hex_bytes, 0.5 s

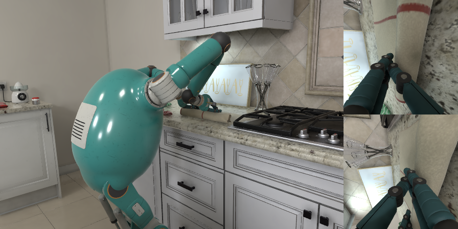R 241 255 1503, 70 36 62, -26 93 -24, 0, tips 0 18 145, 12 15 157, -12 16 157. L 125 291 1619, 56 67 48, -52 74 -43, 0, tips 0 -24 142, 12 -25 157, -12 -25 158. Base. Camera 1242, -1 19 98, 100 3 0

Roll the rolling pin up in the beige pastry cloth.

8037909B1800800800FFF80080080080082F8178008068017FC6F6958800800800FFF8007FE7FE8008008008007EC800800800800
